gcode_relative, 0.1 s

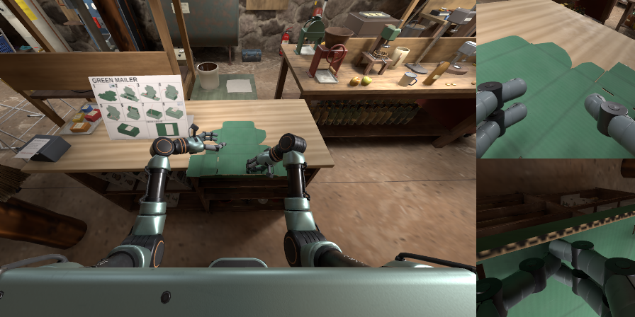R 515 -55 882, 9 56 -82, -7 83 56, 0, tips 0 -4 144, 12 3 146, -12 3 146. L 607 86 974, 53 -76 -38, -77 -62 16, 48, tips 0 33 145, 12 -32 146, -12 -32 146. Base. Head 0 53. Camera 128 0 1484, 60 0 -80, 0 -100 0

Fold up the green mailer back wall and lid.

T2 G91 G1 X5.0 Y4.3 Z0.4 A-2.0 B2.6 C2.5 S48.7
